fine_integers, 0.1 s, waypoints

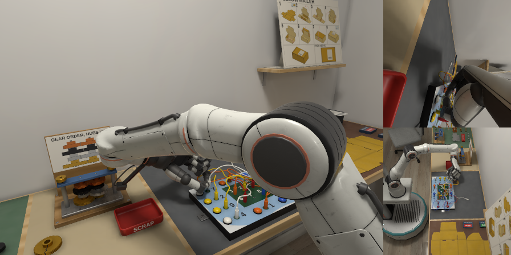R 588 -9 46, -58 -60 -55, 71 -70 1, 0, tips 24 52 154, 26 77 157, 9 62 94, -14 59 84, -31 58 76. Base. Camera 90 313 419, 84 -44 -31, -48 -88 -3
58809,-923,4649,22875,9501,-12306,0,2408,5225,15449,2618,7663,15695,926,6225,9373,-1393,5899,8380,-3050,5798,7580,0,0,0

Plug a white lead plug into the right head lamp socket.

58805,-921,4629,22876,9496,-12304,0,2432,5454,15340,2659,7367,15557,920,6239,9408,-1406,5896,8395,-2988,5803,7577,54,16,7
